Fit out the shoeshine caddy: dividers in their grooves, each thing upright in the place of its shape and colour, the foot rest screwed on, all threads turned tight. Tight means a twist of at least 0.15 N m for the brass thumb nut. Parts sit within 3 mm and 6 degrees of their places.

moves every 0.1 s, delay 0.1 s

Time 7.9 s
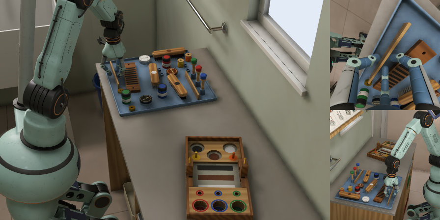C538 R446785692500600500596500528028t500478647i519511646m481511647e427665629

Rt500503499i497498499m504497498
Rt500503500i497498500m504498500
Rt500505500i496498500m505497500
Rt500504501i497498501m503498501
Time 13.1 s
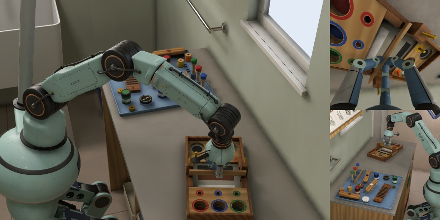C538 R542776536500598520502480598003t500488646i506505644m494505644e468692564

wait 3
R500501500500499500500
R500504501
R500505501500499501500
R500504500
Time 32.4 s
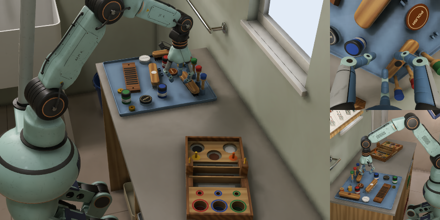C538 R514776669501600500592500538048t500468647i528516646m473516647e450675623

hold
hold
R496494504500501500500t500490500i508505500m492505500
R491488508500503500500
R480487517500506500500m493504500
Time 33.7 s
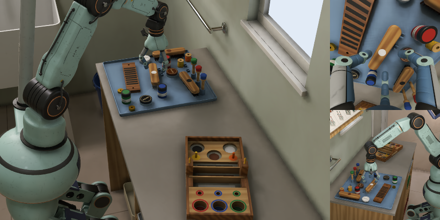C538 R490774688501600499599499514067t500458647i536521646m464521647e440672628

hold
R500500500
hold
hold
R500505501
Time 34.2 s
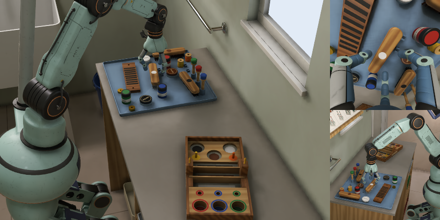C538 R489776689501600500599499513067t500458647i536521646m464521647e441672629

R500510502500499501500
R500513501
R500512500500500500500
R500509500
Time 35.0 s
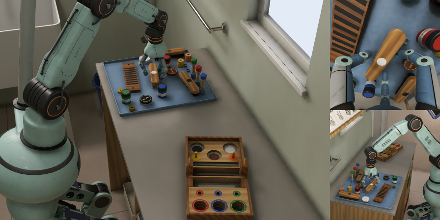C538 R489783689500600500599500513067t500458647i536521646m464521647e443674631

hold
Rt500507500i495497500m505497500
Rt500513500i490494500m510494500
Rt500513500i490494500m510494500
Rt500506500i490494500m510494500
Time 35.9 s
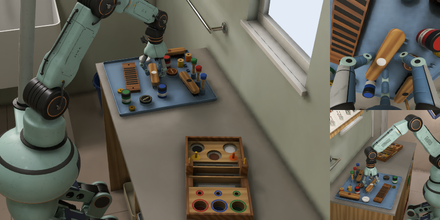C538 R490783689500600500599500513046t500467647i525515647m473516646e443674631

Rt500513497i491494496m513492497
Rt500513496i490492495m511492496
R500499500i493491496m507492497
R500492500t500511497i497491498m502491498
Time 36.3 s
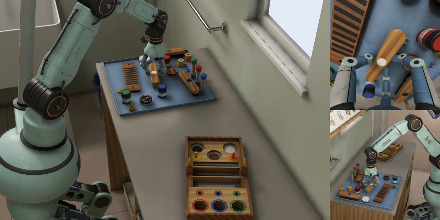C538 R489783689500600500599500513037t500469647i519515645m482515645e443674631

R500483499t500511496i498491498
R501470497500499500500
R503461493500497500500t500512496i495494497m506493497
R508466477500494500500
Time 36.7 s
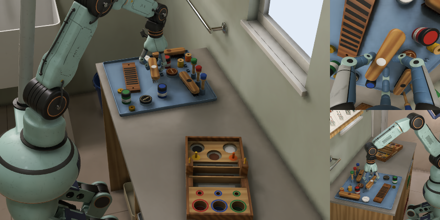C538 R490773688500600500599499514037t500468647i519514645m481514645e441672628

R513476460500492500500
R516486452500490500500
R517492450499489500500
R517495450499488500500
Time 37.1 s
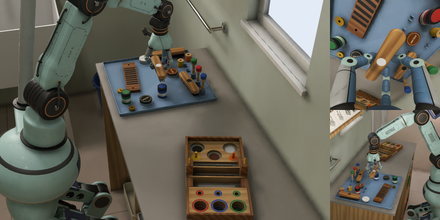C538 R496763671501600501596499527036t500468647i518515644m482515645e437665618

R517496449499487500500
R516496448499487500500
R517496449499487500500
R518496449499486500500
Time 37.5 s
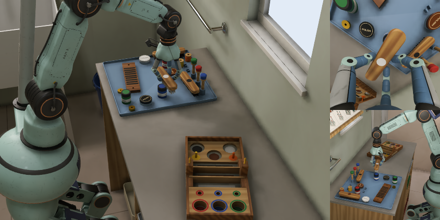C538 R503762648500600500589500546036t500468647i518515644m482515645e434662610

R517497449499485500500
R517497449499485500500
R517496449499485499500
R517496449499485499500
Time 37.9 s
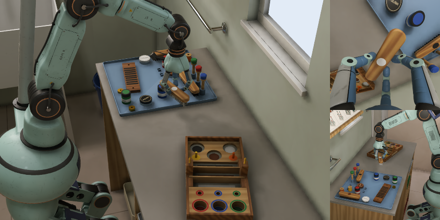C538 R511760626500600500577500564036t500468647i518515644m482515645e434661604

R517496449499484500500
R518496450499484500500
R518497449499485500500i497493498m504492497
R517497449499485500500
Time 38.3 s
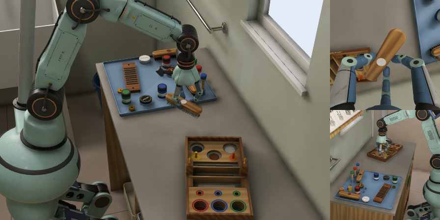C538 R518758603500600500559500581036t500468647i518515644m482515645e437662600

R517496449499485499500
R518496449499485499500
R518496448499485500500
R518497448499486500500
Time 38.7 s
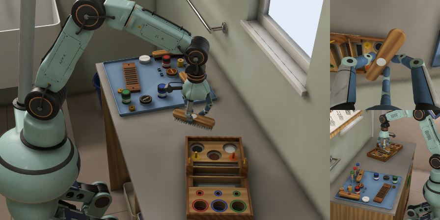C538 R526757580500600500539500592036t500468647i518514644m482514645e443665594

R517497449499487500500
R517496450499487500500
R518496449499487499500
R518498448500488499500
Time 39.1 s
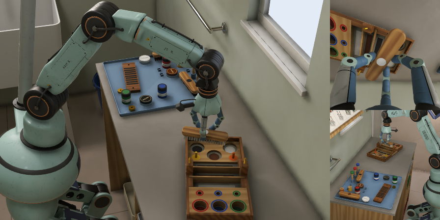C538 R533755558500600500519500598036t500468647i518514644m483514645e452671585

R517502450500490500500
R515513455499491500500
R512525463499492499500
R507534479499495499500
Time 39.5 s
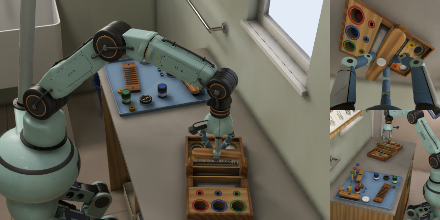C538 R540759537499600500504500600036t500468647i518514644m483514645e461681574

R502537494
R500529501
R500518501
R500508500i497493498m503491497
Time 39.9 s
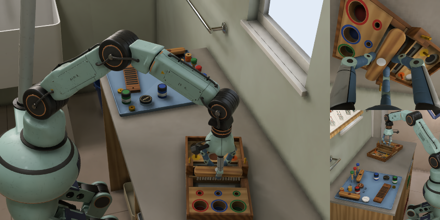C538 R542772534500600500501500600036t500468647i518514644m483514645e465686570

R500502500
hold
Ri496494498m504493497
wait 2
R500501501499500500500
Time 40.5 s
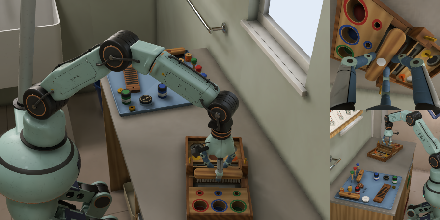C538 R542774534500600499501501600036t500468647i518514644m482514645e466687570

R500503501497500500500
R500503501
R500503501499501500500
R500504500
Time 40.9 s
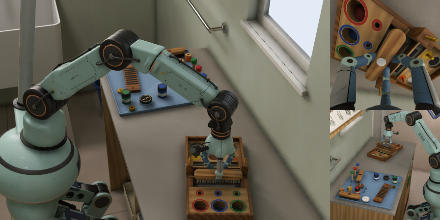C538 R542775534500600497501503600036t500468647i518514644m482514644e466686571

R500504500
R500504500
R499504500
R499505500
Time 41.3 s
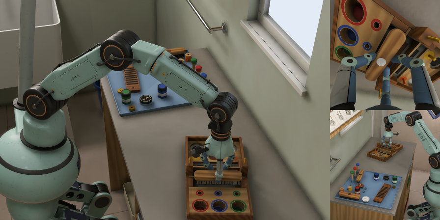C538 R542776534500600496502504600036t500468647i518514644m482514644e466687571

R500505500
R500505500
R500504500
R500504500
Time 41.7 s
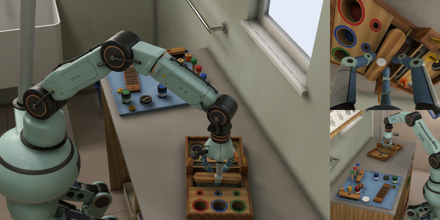C538 R541779534500600497502503600036t500468647i518514644m482514644e467687571

R500505500
R500505500
R500504500
R500503500
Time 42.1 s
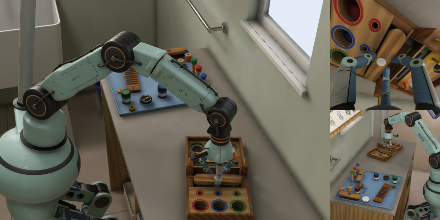C538 R542781534500600497502503600036t500468647i518514644m482514644e467688571

R500502500
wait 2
Rt500506498i498497499m502497499
Rt500501500i500500501m501500500
Rt500498500i502501500m498501500
Rt500496500i504502500m496502500
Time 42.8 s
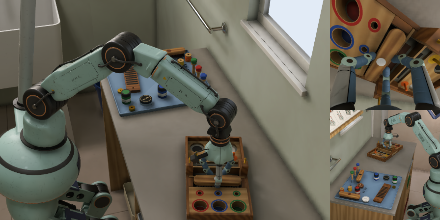C538 R542781534500600497502503600037t500467647i518515644m482515644e467688571

Rt500494499i510504501m490504501
Rt500495499i513504502m486504502
Rt500499499i515504502m485504502
Rt500502500i513503502m487503502
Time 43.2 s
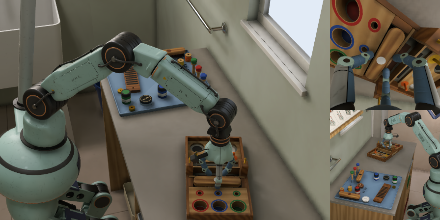C538 R542781534500600497502503600049t500461647i524517645m476517645e467688571

R500497500i511503502m489503502
R500488500i508503502
R500475506i501500501m500500501
R500464517i495499500m505498500
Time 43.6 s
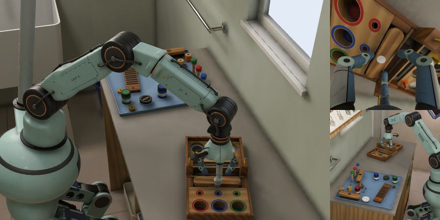C538 R541779534500600497502503600065t500463647i537520647m462520647e467687571

R499463529i494498500m506498500
R499470540
R499479547
R499486551
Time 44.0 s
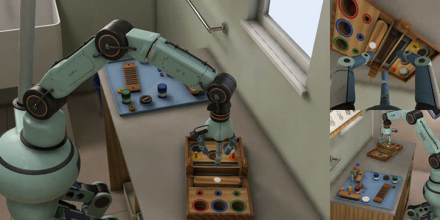C538 R541765545501600496502504600059t500463647i533519647m467519647e462680578

R499491552501500500500
R499494553
R498495552502501501500
R498496553
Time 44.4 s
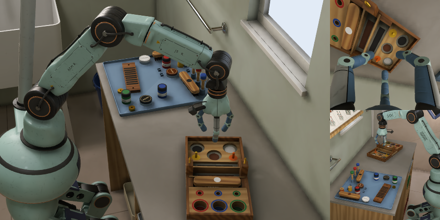C538 R541760568501600496502504600058t500463647i532518647m468518647e457675588

R499497552
R499497552
R499496552
R499496552
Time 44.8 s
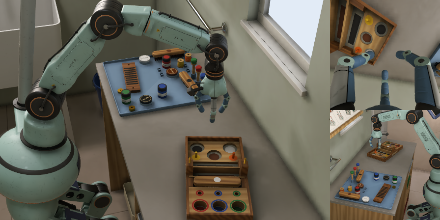C538 R540758592500600497503503600058t500463647i532518647m468518647e455673596

R499496553
R499497553501501500500
R498497552
R499496552
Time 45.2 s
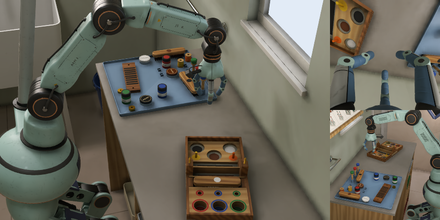C538 R539756615500600497504503600058t500463647i532518647m468518647e455674603

R499496553502500500500
R499497553
R499498553
R499500552
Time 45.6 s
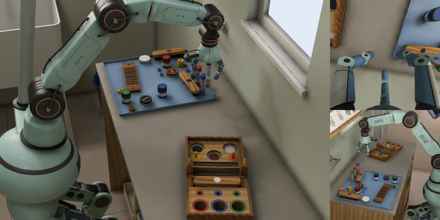C538 R539755638500600499504501600058t500463647i532518647m468518647e457677612

R499504548
R499512540
R500516527
R500515513
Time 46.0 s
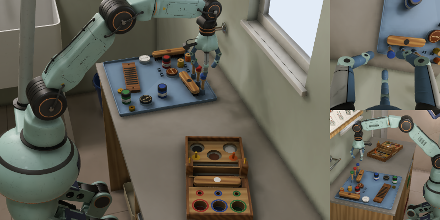C538 R538757659500600499504501600058t500463647i532518647m468518647e460683621

R500510503
R500505500
hold
hold
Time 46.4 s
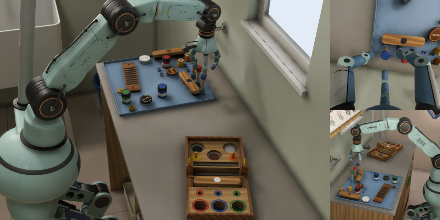C538 R538762662500600499504501600058t500463647i532518647m468518647e461685623

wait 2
R499502500501501500500t500505500i495497500m506497500
R498505500
R498508500t500505500i495497500
R499511500t500505500i495497500m506497500
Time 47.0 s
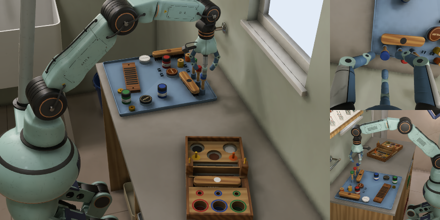C538 R538762662500600500505500600050t500467647i529517647m471516647e461685622

R500513500t500503500i498499500m502499500
R500514500t500504499i494497498m506496498
R500511500t500501500i498499499m502499499
R500507500t500504499i495497498m505497498
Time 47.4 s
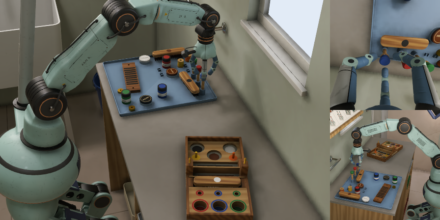C538 R537768662500600500505500600040t500472647i525514647m476514647e462686623

Rt500506498i492496497m508495497
Rt500499500i501501500m499500500
Rt500498501i503502502m496502502
Rm495503502
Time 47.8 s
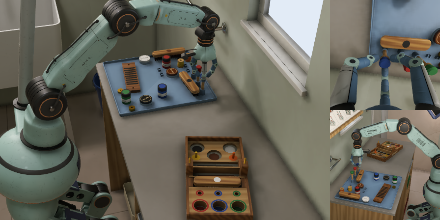C538 R537770662500600500505500600028t500476645i518511644m482510644e462686623

Rt500504501i497498501m503498501
Rt500505500i498498500m502499500
Rt500504499i494496498m506497498
Rt500505500i496498500m504498500
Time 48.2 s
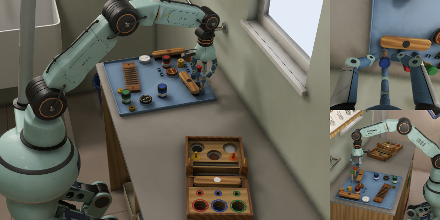C538 R537770662500600500505500600030t500477647i520512647m480511647e462686623

Ri496498500
Rt500504501m502499501
Rt500502500
Rt500503498i496498498m504498498
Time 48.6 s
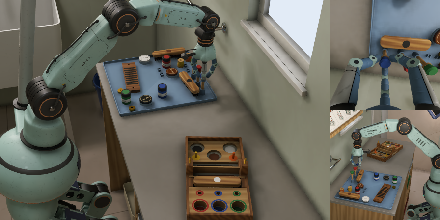C538 R537770662500600500505500600023t500481647i517510646m483510647e462686623

Rt500506497i492495496m508495496
Rt500508496i489493495m511494494
R500499500i490494495m510494495
R500493500
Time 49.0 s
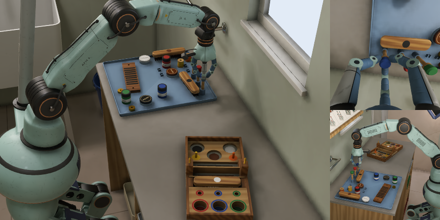C538 R537770662500600500505500600020t500482646i515509646m485509646e462686623

R500486500
R500481500
R500478498
R500475487500502500500
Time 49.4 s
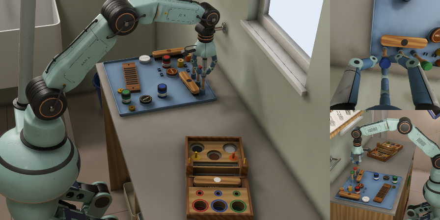C538 R537764662500600500505500600019t500482646i515509646m485509646e461685622

R501474473500504500500
R501480459500505500500
R501489450500505500500
R501496448500505500500
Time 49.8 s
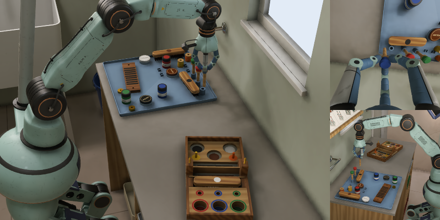C538 R538754652501600500510500600019t500482646i515509646m485509646e458679617

R501499447500506500500
R501500447499507500500
R502499447499507500500
R501499447499507501500
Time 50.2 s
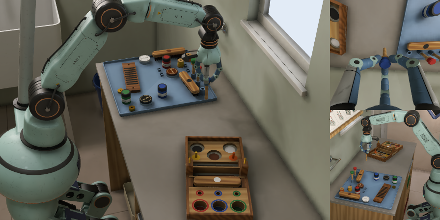C538 R538753628501600501519499598019t500482646i515509646m485508646e454674607

R501499447499508501500
R501500447499508500500
R502500447499508500500
R502500447500508500500
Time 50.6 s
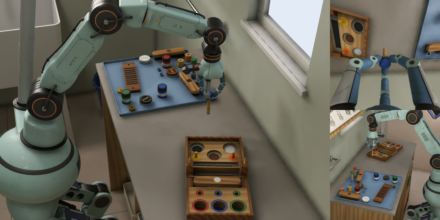C538 R539753605500600500530500595019t500482646i515509646m485508646e453672599

R502500448500507500500
R501500447499507500500
R501500447499508500500
R501500447499508500500
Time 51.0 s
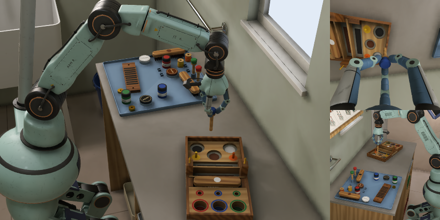C538 R540753581500600501541499591019t500482646i515509646m485508646e455672592

R501500447499508500500
R502500447499507500500
R502499447499507500500
R502500447499507500500
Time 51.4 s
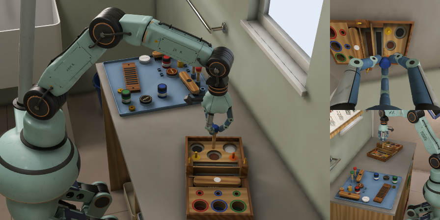C538 R540753558500600500551500586019t500482646i515509646m485508646e458676583

R502501448500506500500i492494496m509496496
R502502448500506500500
R501505448499506500500
R501512456499505500500
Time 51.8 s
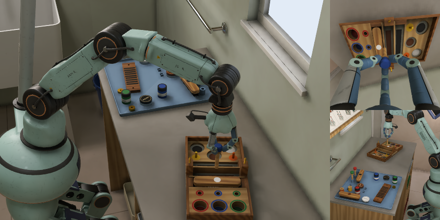C538 R541753535500600500559500581019t500482646i515509646m485509646e462683571

R501518466499503500500
R501518482499502499500
R500514494
R499508499
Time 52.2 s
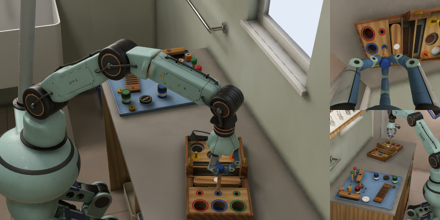C538 R541760520500600500564500577019t500482646i515509646m485509646e466690563

hold
hold
hold
hold
R501501501501500500500
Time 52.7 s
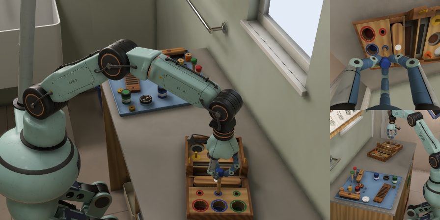C538 R541762519500600499564500577019t500482646i515509646m485509646e466690563

R501502501
R500503500502500500500
R500503500
R500503500
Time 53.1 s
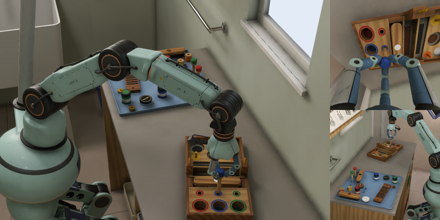C538 R541763520500600501564499577019t500482646i515509646m485509646e466690562

R500503500
R500503500
R500505500m508494496
R500506500
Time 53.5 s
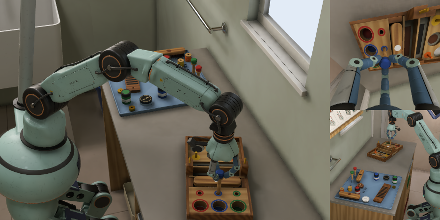C538 R541764520500600502564498577019t500482646i515509646m485509646e466691562

R500505500
R500505500
R500505500
R500505500
